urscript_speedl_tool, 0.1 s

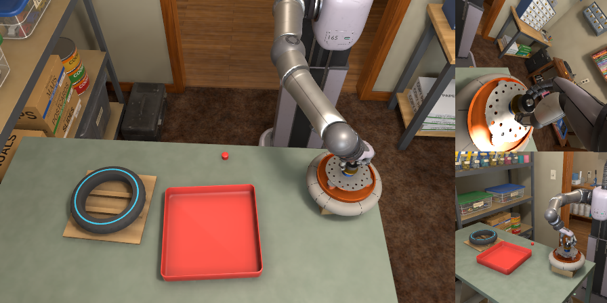R 324 817 543, 0 100 0, 91 0 42, 40, tips 13 13 104, 20 66 106, 5 65 105, -8 34 54. Base. Camera 984, 0 81 58, 100 0 0

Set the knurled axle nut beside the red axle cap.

speedl(in_tool([0.000, 0.000, 0.000, 0.01, 0.01, 1.79]), a=5)
rq_move(128)
set_thumb([0.000, 0.000, 0.000])
set_index([0.000, 0.000, 0.000])
set_middle([0.000, 0.000, 0.000])
set_ring([0.000, 0.000, 0.000])
set_base([0.000, 0.000, 0.00])
